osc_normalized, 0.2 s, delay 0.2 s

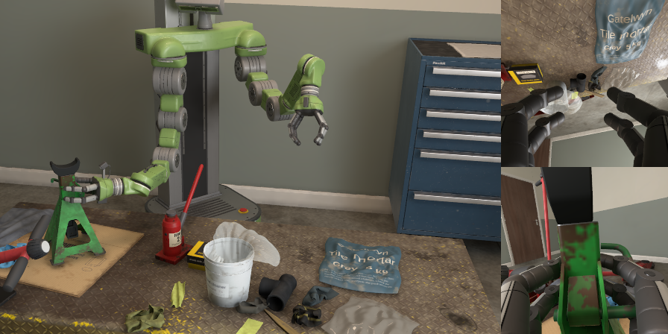R 320 -728 225, -12 -99 12, -99 11 -6, 29, tips 17 -24 146, 18 21 145, -18 24 146, -18 -22 145. L 711 -48 380, 39 -36 -85, 82 55 15, 52, tips 19 34 146, 18 -34 146, -18 -33 146, -18 34 146. Camera 1984 -1276 1008, -73 57 -38, 61 79 2

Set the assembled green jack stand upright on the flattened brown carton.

[-0.002, 0.005, -0.043, 0.000, 0.000, 0.000, 0.77, 0.000, 0.000, 0.000, 0.000, 0.000, 0.000, 0.000, 0.000, 0.000, 0.000, 0.000, 0.000, -0.001, 0.002, 0.001, 0.000, 0.000, 0.000, 0.17, 0.000, 0.000, 0.000, 0.000, 0.000, 0.000, 0.000, 0.000, 0.000, 0.000, 0.000, 0.000]
